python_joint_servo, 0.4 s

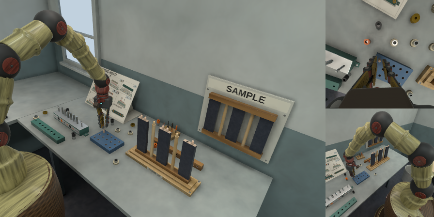R joints -5 25 33 84 0 38 -11, 628 54 82, 0 -1 -100, 29 -96 1, 18. Torso joints 250. Base. Camera -218 -688 812, 80 35 -48, 44 -89 9
arm.servo_j([-0.090, 0.445, 0.578, 1.458, -0.008, 0.659, -0.194])
arm.gripper.move(0.018)
torso.move(0.250)
base.move(0.000, 0.000, 0.000)

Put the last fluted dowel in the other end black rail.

arm.servo_j([-0.091, 0.454, 0.586, 1.455, 0.003, 0.640, -0.201])
